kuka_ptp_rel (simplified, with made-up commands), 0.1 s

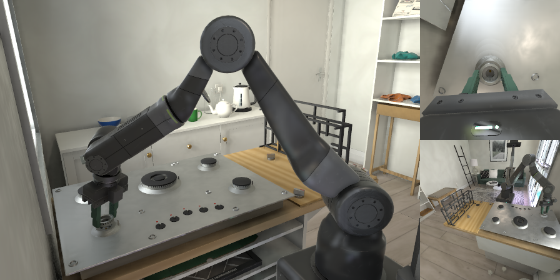R joints -63 46 75 -9 47 34, 418 507 82, 21 14 -97, 58 -82 0, 45. Torso joints 459. Base. Camera -372 528 519, 88 -38 -30, -40 -91 -4

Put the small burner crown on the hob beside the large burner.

PTP_REL {A1 -0.01, A2 0.25, A3 0.34, A4 -0.10, A5 -0.57, A6 0.15}
GRIP(32.9)
